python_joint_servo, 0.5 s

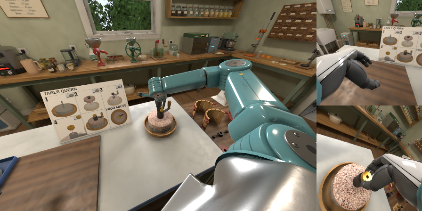R joints 107 64 -113 113 56 -91 115, 473 -399 145, 0 1 -100, 46 -89 -1, 28, tips 17 25 124, 24 68 125, 6 68 125. L joints 75 73 -76 123 -126 42 -90, 504 222 199, 16 -62 -77, -97 -25 0, 58, tips 15 -10 125, 24 -83 126, 6 -83 125. Torso joints 345. Base. Head -42 38. Camera 119 -57 554, 58 -53 -62, -67 -74 0
right.servo_j([1.871, 1.115, -1.966, 1.978, 0.981, -1.592, 2.010])
right.gripper.move(0.028)
right.move_thumb(0.017, 0.025, 0.124)
right.move_index(0.024, 0.068, 0.125)
right.move_middle(0.006, 0.068, 0.125)
left.servo_j([1.308, 1.269, -1.323, 2.142, -2.196, 0.736, -1.567])
left.gripper.move(0.058)
left.move_thumb(0.015, -0.010, 0.125)
left.move_index(0.024, -0.083, 0.126)
left.move_middle(0.006, -0.083, 0.125)
torso.move(0.345)
base.move(0.000, 0.000, 0.000)
head.move(-0.739, 0.663)

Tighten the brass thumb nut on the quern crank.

right.servo_j([1.839, 0.790, -1.998, 1.452, 1.516, -1.897, 2.793])
right.gripper.move(0.013)
right.move_thumb(0.017, 0.042, 0.120)
right.move_index(0.023, 0.060, 0.123)
right.move_middle(0.006, 0.059, 0.122)
left.servo_j([1.305, 1.269, -1.324, 2.142, -2.200, 0.732, -1.565])
left.move_index(0.024, -0.084, 0.126)
left.move_middle(0.006, -0.083, 0.126)
torso.move(0.346)
head.move(-0.737, 0.663)
